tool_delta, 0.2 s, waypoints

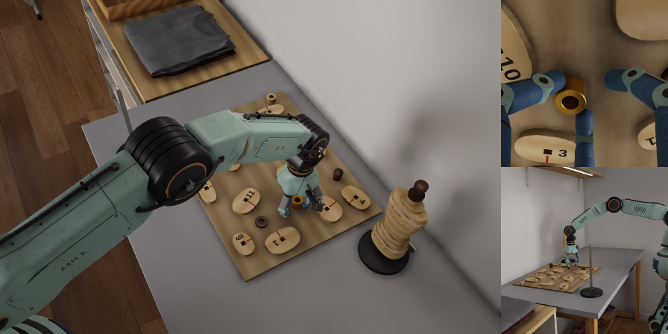R 131 927 590, 1 100 0, -99 1 12, 40, tips 0 -28 147, 24 14 147, -24 14 147. Base. Camera 961, 2 80 60, 100 -2 0

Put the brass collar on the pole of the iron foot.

R500500500500500500498t500503500i498499500m502499500 B500500500
